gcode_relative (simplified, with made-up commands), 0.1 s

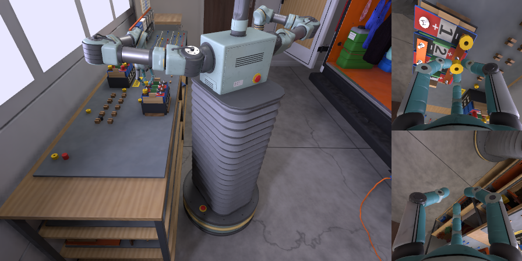R 328 -421 232, 0 0 -100, 33 94 0, 34, tips 0 -25 146, 22 12 147, -22 12 147. L 387 316 182, 0 0 -100, -37 93 0, 21, tips 0 18 147, 16 -10 146, -16 -8 147. Base. Camera -691 615 729, 67 -39 -64, -50 -87 1

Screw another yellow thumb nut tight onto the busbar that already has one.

T1 G91 G1 X0.0 Y0.0 Z0.0 A0.0 B0.0 C0.0 S34.6
T2 G91 G1 X0.0 Y0.0 Z0.0 A0.0 B0.0 C0.0 S6.1
